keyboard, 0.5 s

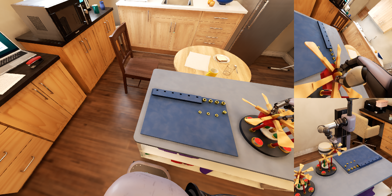R 525 381 195, -1 100 0, -23 0 97, 9, tips 13 29 105, 20 51 105, 5 49 105, -8 36 47. Base. Camera 607, 0 81 59, 100 0 0

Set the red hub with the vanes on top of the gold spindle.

> d98 r13 s5 e19 x9
